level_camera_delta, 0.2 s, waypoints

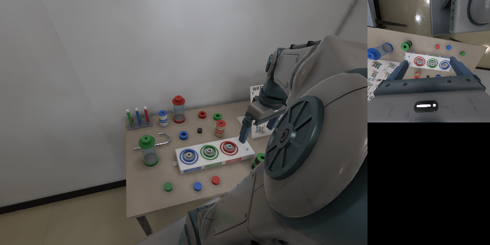R 234 401 369, 0 100 0, -88 0 -47, 110. Base. Head -28 44. Camera 1616, 0 70 72, 100 0 0

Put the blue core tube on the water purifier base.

R500500500 B519501558
